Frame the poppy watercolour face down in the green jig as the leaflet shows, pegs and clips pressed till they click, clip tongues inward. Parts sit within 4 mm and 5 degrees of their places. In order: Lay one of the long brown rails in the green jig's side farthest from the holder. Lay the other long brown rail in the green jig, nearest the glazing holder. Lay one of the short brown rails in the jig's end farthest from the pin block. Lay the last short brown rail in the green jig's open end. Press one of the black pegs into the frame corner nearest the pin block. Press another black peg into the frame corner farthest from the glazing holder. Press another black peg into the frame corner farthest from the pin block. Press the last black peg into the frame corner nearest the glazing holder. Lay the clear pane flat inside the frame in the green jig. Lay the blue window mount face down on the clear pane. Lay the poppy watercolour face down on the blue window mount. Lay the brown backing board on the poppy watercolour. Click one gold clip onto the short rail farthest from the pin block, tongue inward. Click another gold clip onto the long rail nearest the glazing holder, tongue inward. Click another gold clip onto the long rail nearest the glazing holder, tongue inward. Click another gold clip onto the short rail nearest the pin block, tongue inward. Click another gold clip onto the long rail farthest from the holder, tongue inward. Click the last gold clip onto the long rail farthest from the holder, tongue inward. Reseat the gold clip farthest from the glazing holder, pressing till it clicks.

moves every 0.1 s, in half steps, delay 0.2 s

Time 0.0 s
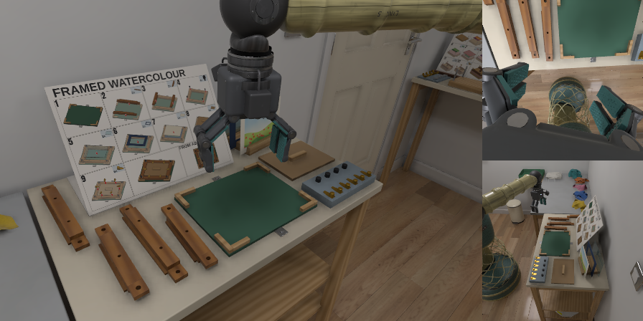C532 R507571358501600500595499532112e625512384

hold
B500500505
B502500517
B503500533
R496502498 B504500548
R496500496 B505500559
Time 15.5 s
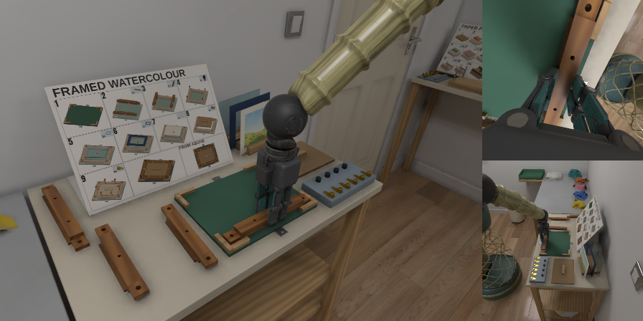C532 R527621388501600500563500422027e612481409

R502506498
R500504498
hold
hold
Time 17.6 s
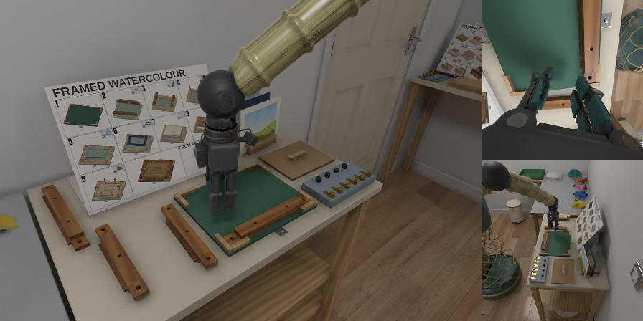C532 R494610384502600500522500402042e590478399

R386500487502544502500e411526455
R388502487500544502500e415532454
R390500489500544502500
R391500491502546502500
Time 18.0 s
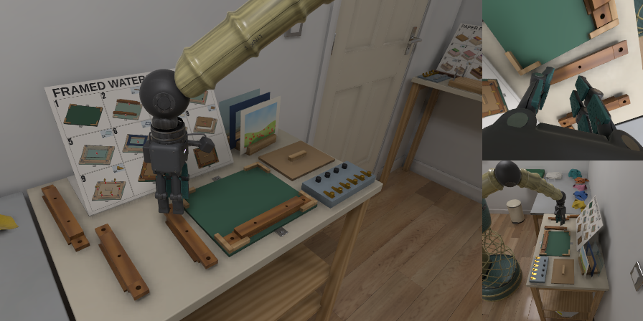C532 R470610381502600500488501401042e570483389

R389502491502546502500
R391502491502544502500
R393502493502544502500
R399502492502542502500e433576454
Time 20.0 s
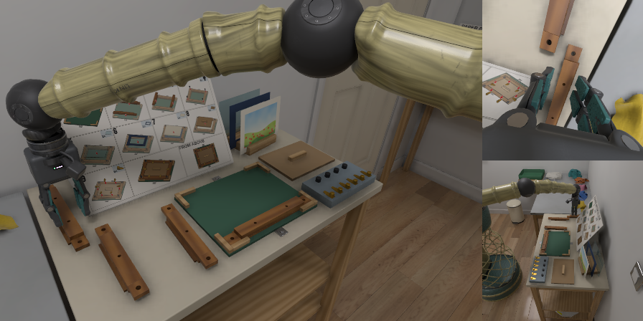C532 R418615376501600501425501434042e532521362

hold
R500500498
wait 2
R498498498
hold
R498502498
R494516499
R490528499500500502500
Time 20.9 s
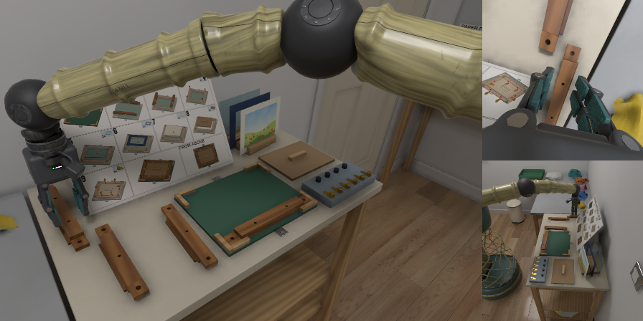C532 R418615375501600501425501434042e531521362

R492532501
R498530502
R500522500
R500512500
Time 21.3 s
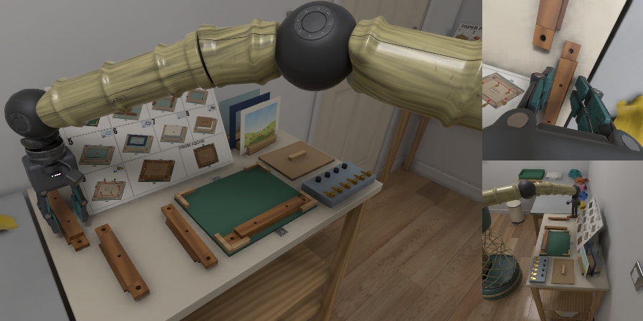C532 R416620375500600501425501434042e530526361

R500506498
hold
R500500500498500500460
R500500500498500500460
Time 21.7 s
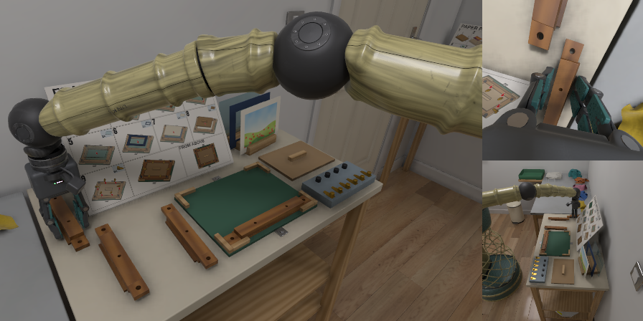C532 R416624375500600501425500434042e530528360

R500500500500500500460
hold
hold
hold
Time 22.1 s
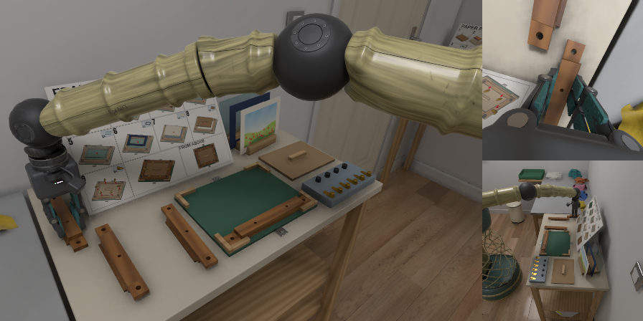C532 R416624375500600500425500434028e530529360

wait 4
R502498502
hold
hold
hold
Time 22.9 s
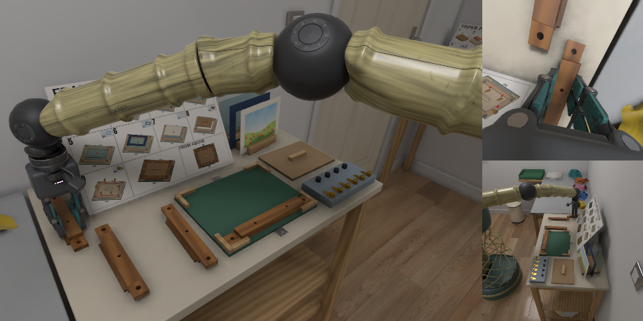C532 R416624375500600500425500434028e530528361

R500470500
R504438500500496500500
R518418500500484500500
R538418500500466500500
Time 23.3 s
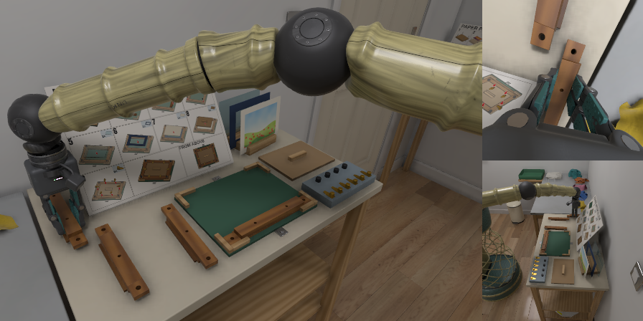C532 R416620375500600500425500434028e530527361

R563432506500444498500
R586450514500428498500e573416565
R597464522500422498500
R600474532500426498500
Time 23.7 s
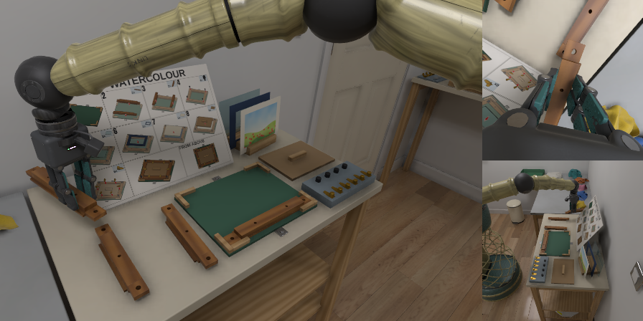C532 R427605376500600501450501413028e539510369

R599484540500432496500
R597492547500436496500
R595498549498440496500
R594500553498444496500e584488558
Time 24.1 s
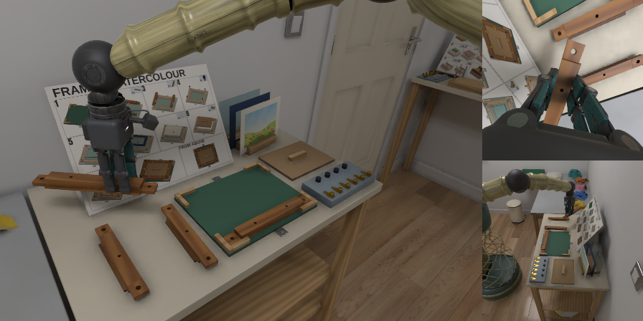C532 R451600386501600502508502400028e562496389

R592504559500446498500
R590508559500448498500
R588512559500454496500
R587512562500462496500
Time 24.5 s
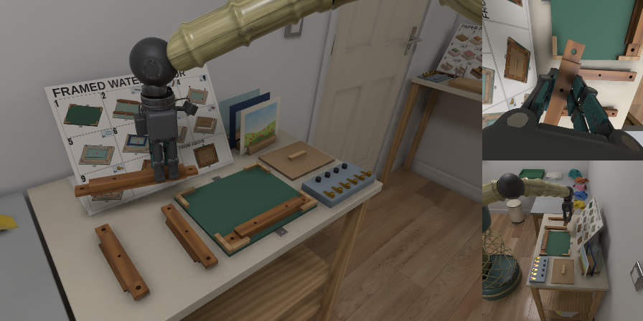C532 R471600398501600502547501412028e580494401

R585514562500478498500
R583516562
R581518562
R579520562
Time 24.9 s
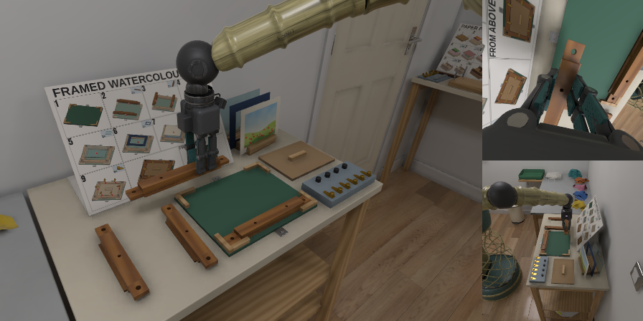C532 R487603410502600502562500422028e593496408

R572520557502500498500e558504518
R562518552e548502513
R550518541e539506512
R539520530e531512511
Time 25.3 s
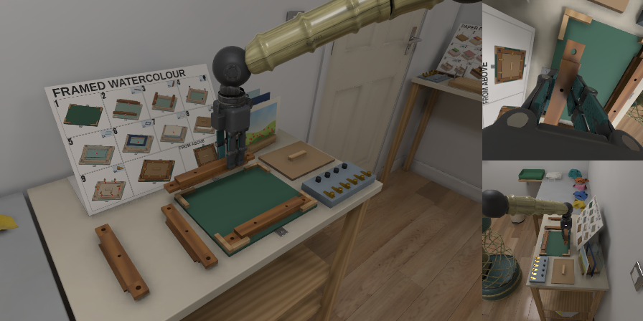C532 R503608424503600503562500422028e608497414

R522520518e515512507
R509518507e502510504
R500514500e496504500
R500508498
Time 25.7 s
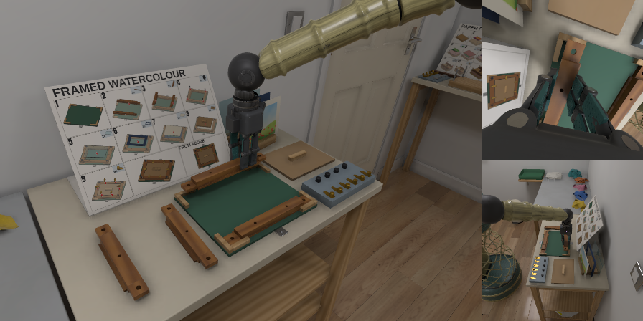C532 R510612430503600503562500422028e615499416

R500502498
R500500500
R498500498
hold
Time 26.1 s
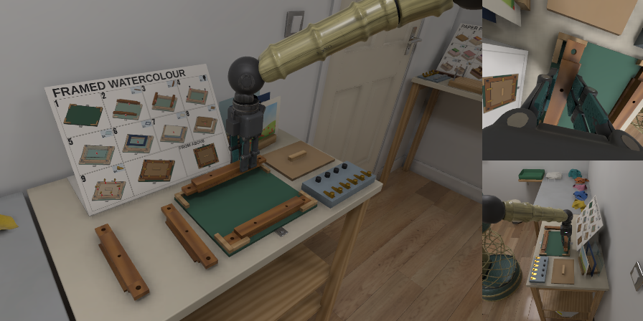C532 R510614430503600503562500422028e614500417

hold
hold
hold
R500512502500498500500
R500524504500498498500
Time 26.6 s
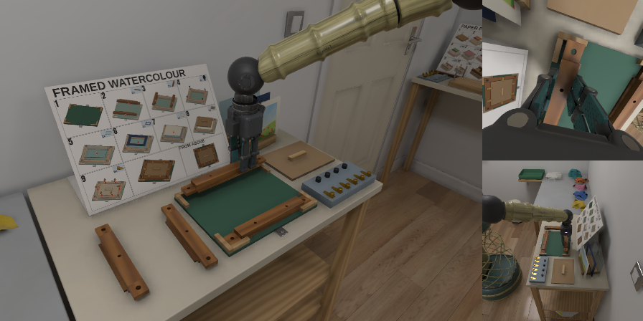C532 R510614430503600503562500422028e614500417

R500526504
R498518502
R498508498
R498504496
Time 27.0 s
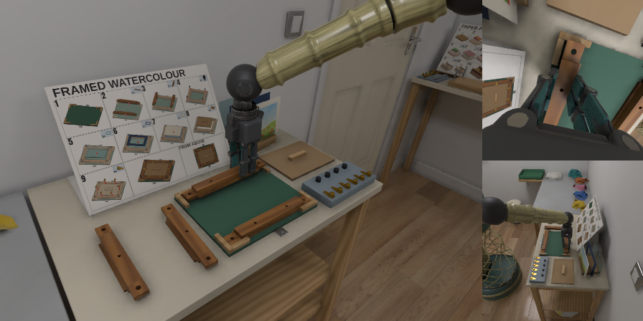C532 R510619431505600503563499422028e613502417

R500506498496500504500
R500510500495500507500
R498510504
R497508506498500502500
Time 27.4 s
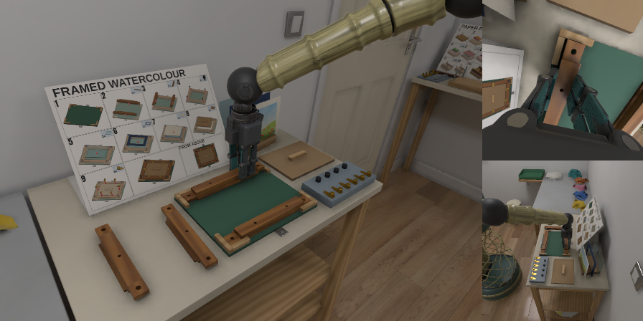C532 R510620430503600501563499422028e613504417

R496506502
R498504500
R502502500
hold
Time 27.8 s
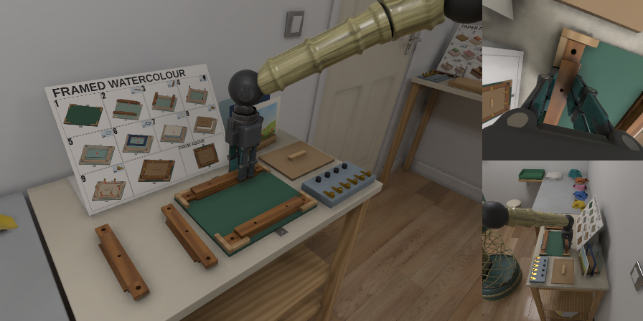C532 R509622431501600500563499422028e614506418

hold
hold
R500500500500500500514
hold
hold
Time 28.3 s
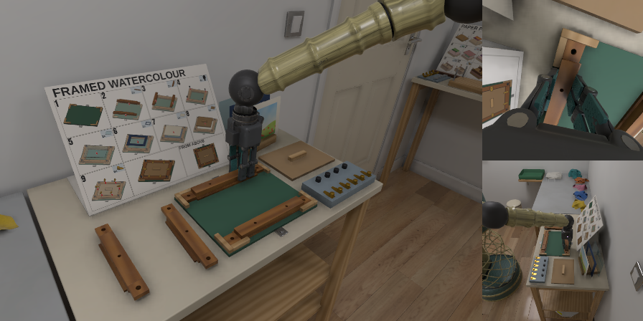C532 R510622431501600500563499422028e614506418

hold
R500496498
R498480498
R495460494500502500500
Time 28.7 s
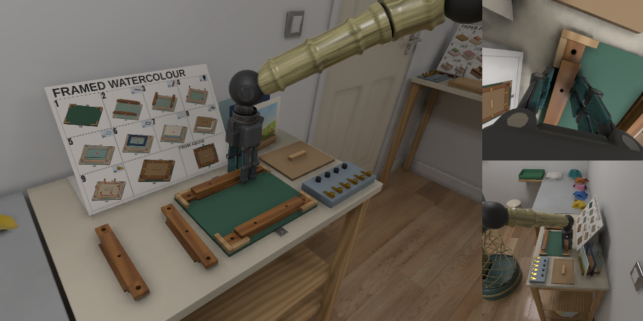C532 R510622431501600500563499422042e614506418

R482442478500512500500
R465442455500526500500
R445462431500540500500
R436488418500548500500
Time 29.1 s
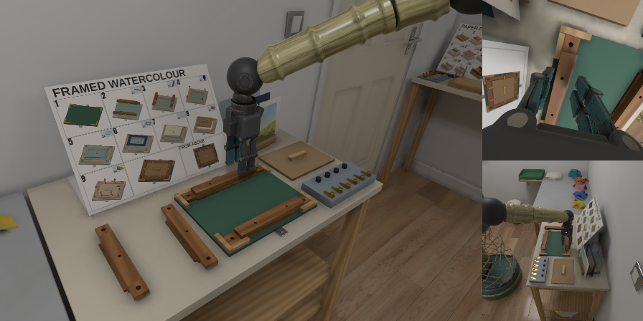C532 R507613428501600500558499418042e614502417

R431500412500550498500
R431500412500552500500
R431500412500552500500
R431500412500552500503e417480456
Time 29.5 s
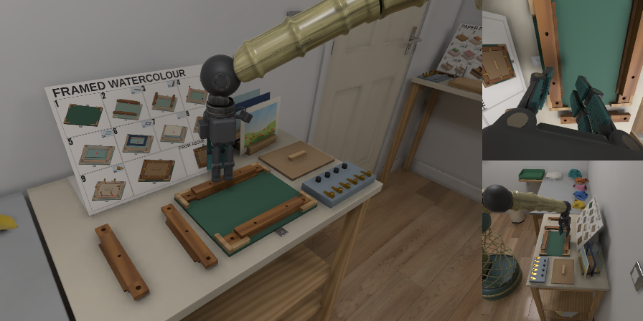C532 R493610410501600500525500403042e601496411

R429502411500552500500e417478450
R429502409500550502500e418482448
R431500410500550502500e422484445
R431498412500552500500e424486441
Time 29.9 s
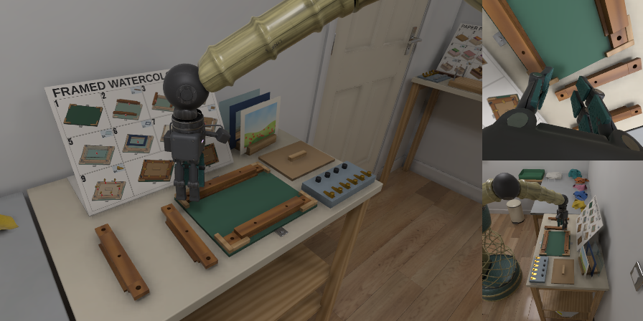C532 R476611388501600500481501402045e578490398

R431500412498552500500e424490439
R433502414500550502500
R438502420500548502500
R444502427500542500500
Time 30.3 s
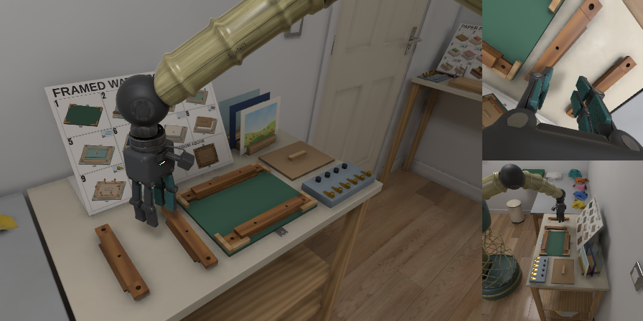C532 R463611371501600500449501414045e565488388

R454508440500534500500
R463512455500526502500
R479516474498516502500
R493516491
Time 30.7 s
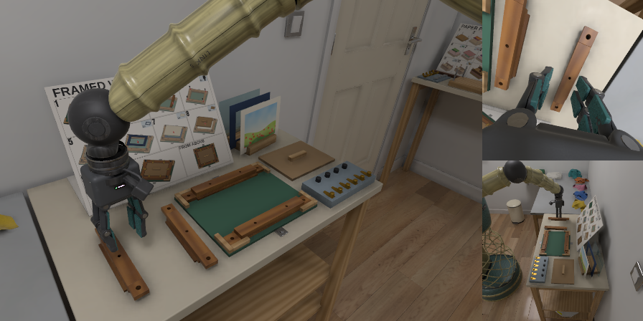C532 R452612356501600501426501433045e552488375

R500516498500502500500
R500510498
R500504498
hold
